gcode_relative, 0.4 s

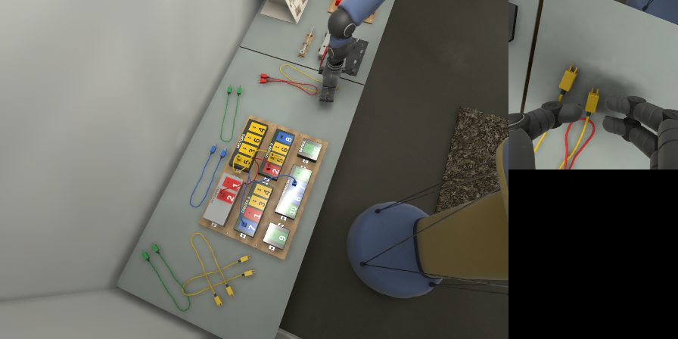R 539 -568 880, 1 0 -100, 9 100 0, 27, tips 0 -25 158, 15 24 160, -15 24 160. Base. Camera 749 168 2005, 6 -32 -95, -100 -5 -5

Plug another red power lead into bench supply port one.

G91 G1 X-0.3 Y-1.3 Z-19.2 A0.0 B0.1 C-0.8 S27.0
